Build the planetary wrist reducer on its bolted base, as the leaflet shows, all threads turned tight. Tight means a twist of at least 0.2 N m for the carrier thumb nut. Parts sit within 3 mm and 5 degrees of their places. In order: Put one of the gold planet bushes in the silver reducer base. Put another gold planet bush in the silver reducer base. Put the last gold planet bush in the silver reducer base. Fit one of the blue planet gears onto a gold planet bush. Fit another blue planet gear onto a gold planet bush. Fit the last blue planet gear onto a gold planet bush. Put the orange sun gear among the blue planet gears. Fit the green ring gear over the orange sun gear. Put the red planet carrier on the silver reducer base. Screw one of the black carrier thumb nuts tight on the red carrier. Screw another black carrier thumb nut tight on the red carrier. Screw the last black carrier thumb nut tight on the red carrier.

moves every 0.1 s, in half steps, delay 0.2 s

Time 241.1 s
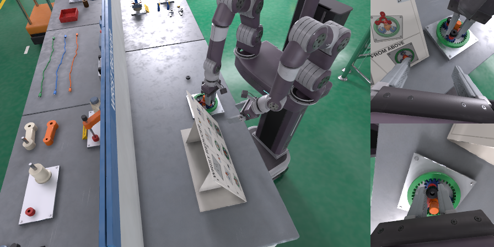C551 R518733474500600500423500436026e535609490 L541719441439570537552500586090e586610425

R503498503500554500500
R503498503500540500500
R503498503500536500500
R503498503500534500500
R503498503500526500511
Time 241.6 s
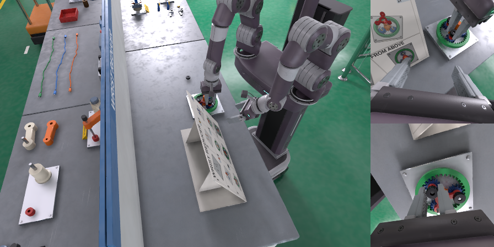C551 R518733474500600500400500490026e535609490 L541719441439571537552500586090e586610425

R503498503500476500500
R503496503500426500500
R502498501500424500500
R502498501500448500500
R502500501500462500500
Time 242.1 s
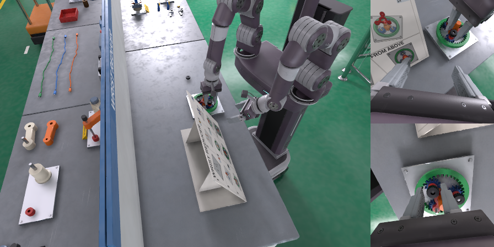C551 R518732474500600500404500472037e535609491 L541719441439571537552500586090e586610425

R502498501500464500500
R502498501500464500500
R502498501500460503500
R502500501500434503500
R500498500502408501500
